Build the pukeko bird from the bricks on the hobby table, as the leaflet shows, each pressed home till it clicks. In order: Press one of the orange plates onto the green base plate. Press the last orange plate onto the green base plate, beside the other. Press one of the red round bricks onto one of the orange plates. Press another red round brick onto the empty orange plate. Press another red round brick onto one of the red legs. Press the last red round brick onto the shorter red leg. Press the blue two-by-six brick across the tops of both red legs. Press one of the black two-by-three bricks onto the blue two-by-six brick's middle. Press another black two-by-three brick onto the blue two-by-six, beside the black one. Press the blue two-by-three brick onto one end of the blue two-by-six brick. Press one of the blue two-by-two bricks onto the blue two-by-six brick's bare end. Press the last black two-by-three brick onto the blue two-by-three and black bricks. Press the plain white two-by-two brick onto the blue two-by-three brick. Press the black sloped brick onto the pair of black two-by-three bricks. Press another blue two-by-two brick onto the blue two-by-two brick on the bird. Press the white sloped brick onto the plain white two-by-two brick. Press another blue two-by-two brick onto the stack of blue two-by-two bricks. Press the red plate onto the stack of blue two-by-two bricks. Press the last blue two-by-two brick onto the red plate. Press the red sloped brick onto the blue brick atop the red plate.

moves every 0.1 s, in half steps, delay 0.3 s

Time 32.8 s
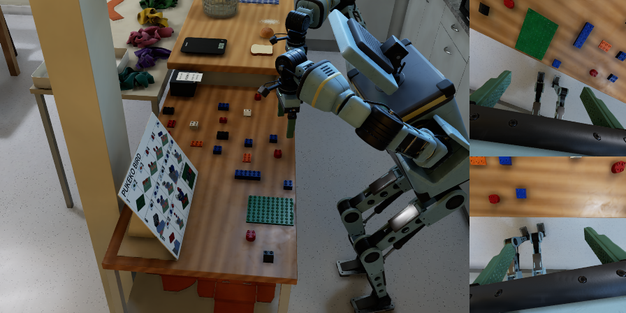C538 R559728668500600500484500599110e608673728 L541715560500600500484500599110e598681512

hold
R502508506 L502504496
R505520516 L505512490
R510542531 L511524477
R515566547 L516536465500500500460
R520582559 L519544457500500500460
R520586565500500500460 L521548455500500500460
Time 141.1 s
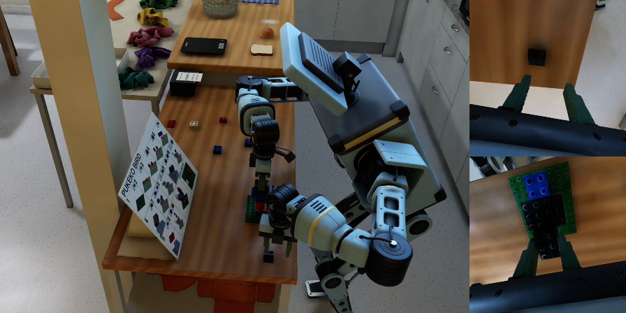C538 R526764546501600500491500400030e514719621 L534777484500600500598500479052e593721434

R506510498
R504508498
R504506498
R502504500
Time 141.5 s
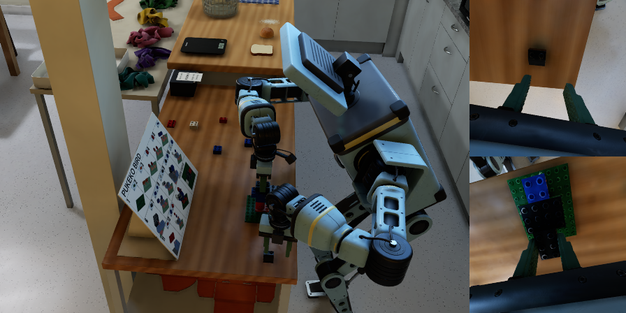C538 R527765545501600500491500400030e514720621 L534777484500600500598500479052e593721434

R502504500
R500506500
hold
hold
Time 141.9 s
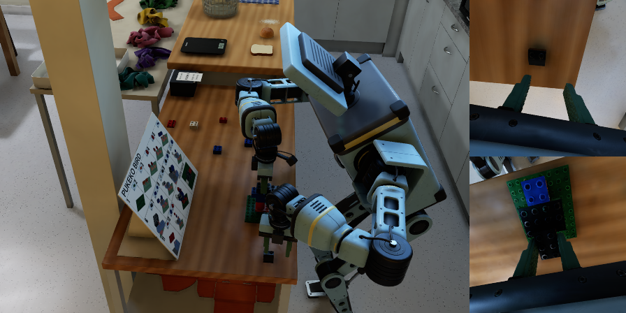C538 R527767545501600500491500400030e514721620 L534777484500600500598500479052e593721434

R500516500
R500526500
R500528500
hold
R500514500
R500502500
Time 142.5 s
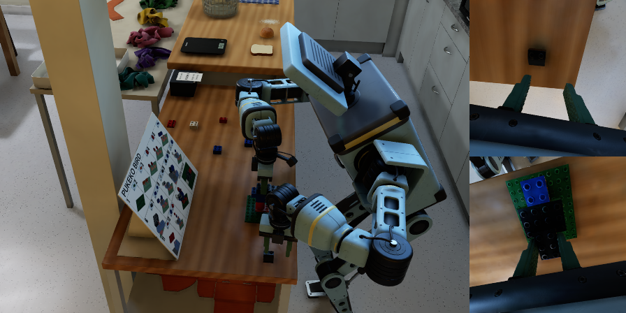C538 R527767545501600500491500400030e514722620 L535777484500600500598500479052e593721434

R500500500
hold
hold
R500500500500500498519
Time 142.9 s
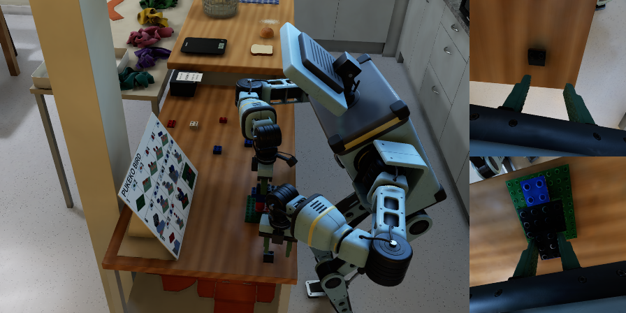C538 R527767545501600500491500400030e514722620 L534778484500600500598500479052e593721434

hold
hold
hold
R500492502 L498500502
R500478502 L495502508
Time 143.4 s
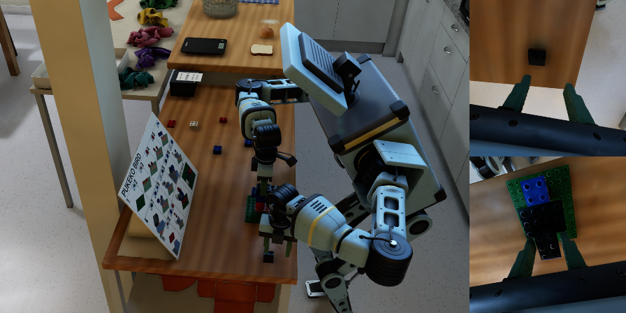C538 R527767545501600500491500400047e514722620 L534777484500600500598500479052e593721434

R493462514 L489504519
R478452537e496468532 L484508529
R466458562 L482516529
R455474581 L484524525
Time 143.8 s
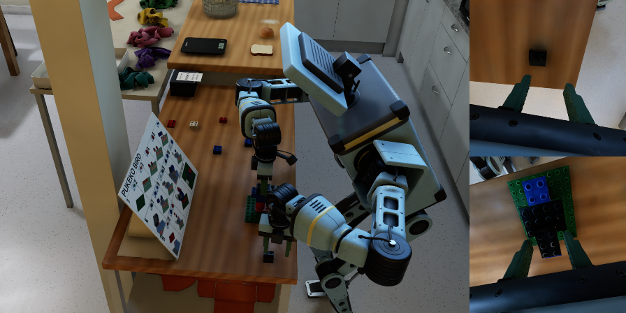C538 R527765545502600500491500400049e514721620 L534777485500600500598500479052e592721434

R450492591502500500503 L491526515
R448496594 L494518506
R450502593e502504594 L500512500
R450504593500498500500e510484596 Le500498500
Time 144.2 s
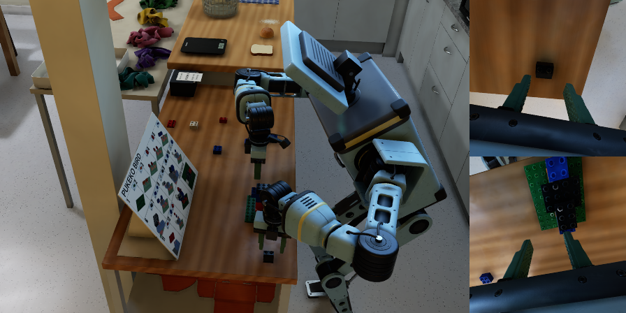C538 R521757557501600500491500400049e513717633 L530781491500600500598500479052e585720436

R448506596e516486591
R448502596e520498585
R450514593e521510579 L500504500
R448510592
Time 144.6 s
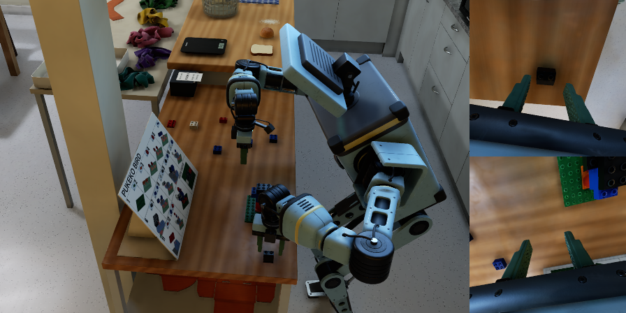C538 R510758577501600500492500400052e513717653 L530784491500600500598500479052e584722437

R450514593
R450514593502498500500
R450514593
R450514591
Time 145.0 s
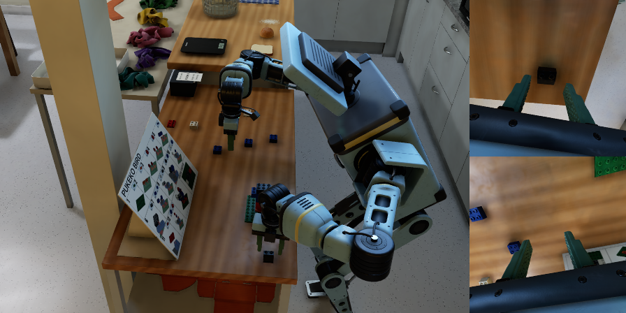C538 R497759600501600500492500400052e520719674 L530784491500600500598500479052e584721437

R450518593e531508552
R450520593
R450520591
R452522589
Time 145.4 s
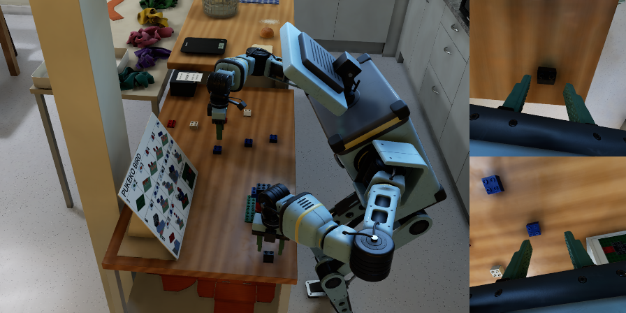C538 R488762618501600500493500400052e524721683 L530784491500600500598500479052e584721437

R450524591500498502500 L500500500
R452526591
R452528591e511504515
R452532589
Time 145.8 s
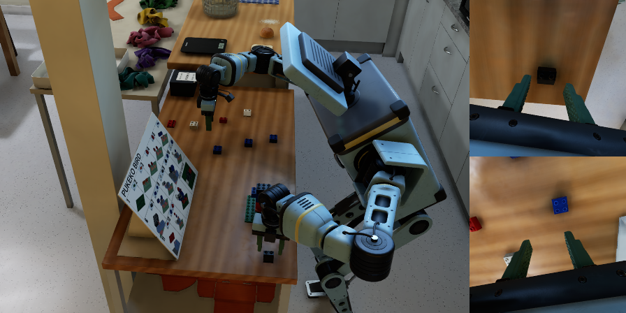C538 R477767637501600500493500400052e530724692 L530784491500600500598500479052e584721437

R455538583
R462544571
R473544548502498500500
R487536521
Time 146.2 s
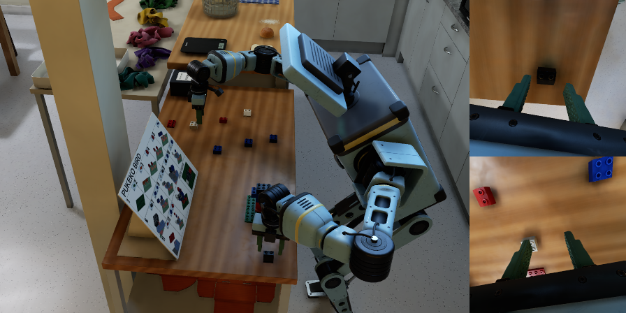C538 R465774659500600500494500400052e533726695 L530784491500600500598500479052e584721437

R498524504
R500510502
R500502500
hold
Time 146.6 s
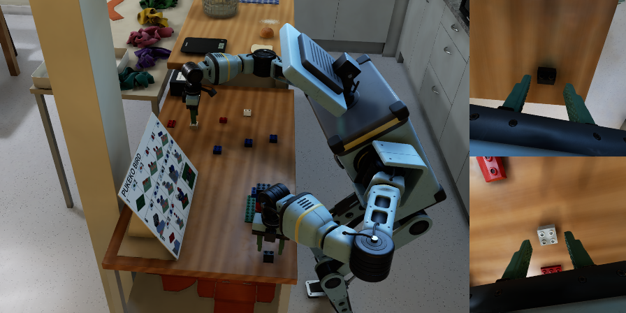C538 R461782668501600500495500400052e532730695 L530784491500600500598500479052e584721437

hold
R498516500500504500500 L498518502500486500500
R498534500500506500500 L496534502500474500500
R498536500500504500500 L496536502500480500500
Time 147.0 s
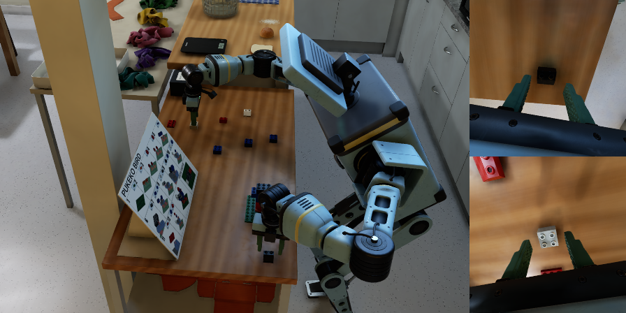C538 R461783668500600500495500400052e532730695 L530784491500600500598500479052e584721437

R500526500 L498528500
R502514500 L500516500
hold
hold
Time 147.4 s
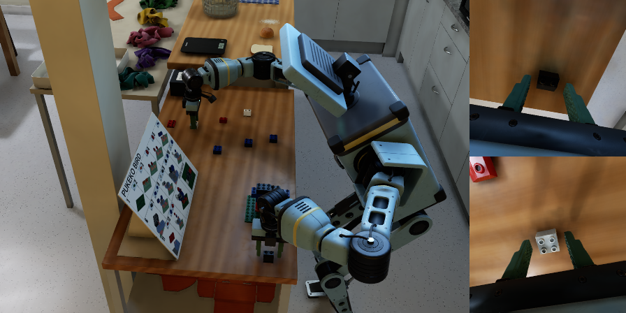C538 R460788668500600500492500400052e532732695 L529789492500600500600500491052e582723437

R500500500500500500460 L500500500500500500460
R500500500500500500460 L500500500500500500460
R500500500500500500460 L500500500500500500460
R500500500500500500462 L500500500500500500469
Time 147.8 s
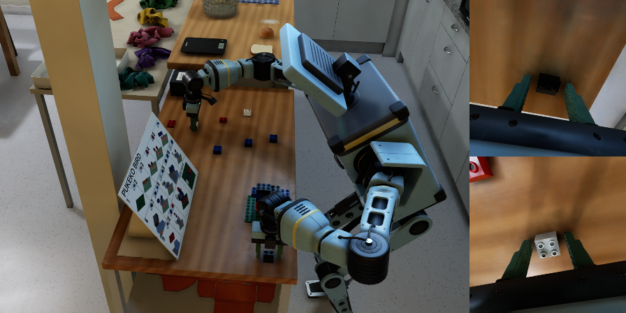C538 R460790668500600500492500400052e532733695 L529791492500600500600500492052e582724437

hold
hold
hold
hold
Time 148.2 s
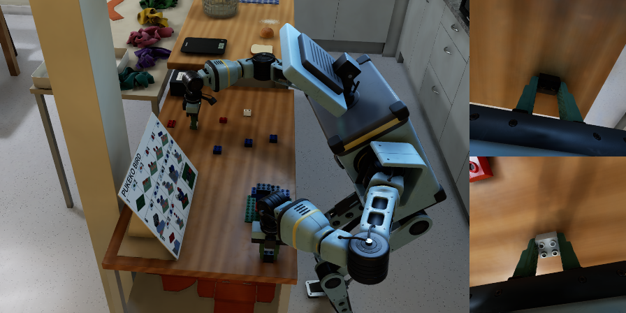C538 R460790668500600500492500400030e532733695 L529791492500600500600500492030e582724437

R500484498e500486500 L500498500
R502466494 L500494500
R514452469 L500490500
R528448440 L500488500
R537450419 L500486500500492500500
R540458409 L502486500500480500500
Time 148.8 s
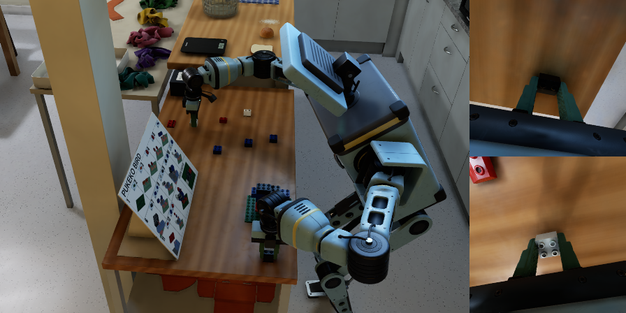C538 R462784665500600500492500400030e532730695 L529790492500600500600500492030e582723437

R542464403e487484483 L502486498500468500500
R544470403e482484477 L502486496500458500500
R544472401498502500500e478486471 L502486496500454500500
R544474403e476490467 L506488496500454500500
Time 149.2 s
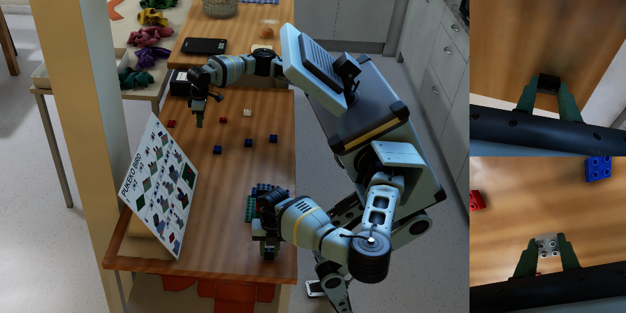C538 R469775649500600501492501400030e531727694 L529787492500600500600500502030e583723437

R546474403e473488462 L506488494500454500500
R546476403e473488458 L506488494500454500500
R546478401e468486446 L504488494500454500500
R546480399 L506488494500454500500
